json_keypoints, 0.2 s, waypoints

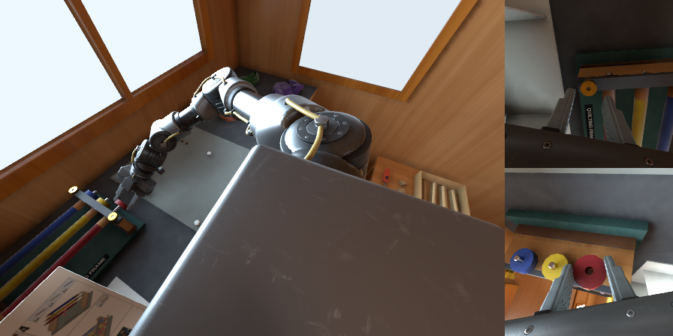R 618 -160 97, 31 69 -65, -92 4 -39, 41. L 601 236 171, 0 0 -100, 94 -34 0, 37. Base. Head -64 53. Camera 83 -67 705, 26 -55 -80, -90 -44 0
{"right": {"points": [580.4, -242.5, 175.2, 645.7, -161.1, 108.6, 589.4, -158.4, 84.7]}, "left": {"points": [601.1, 235.3, 291.4, 627.6, 226.1, 171.3, 573.9, 245.7, 171.5]}, "base": [0.0, 0.0, 0.000], "head": [-1.120, 0.919]}

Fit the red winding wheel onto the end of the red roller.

{"right": {"points": [581.2, -224.5, 175.1, 641.8, -143.0, 106.2, 594.6, -141.0, 86.2]}, "left": {"points": [600.9, 235.9, 291.5, 627.4, 226.5, 171.4, 573.7, 246.1, 171.7]}, "head": [-1.112, 0.919]}
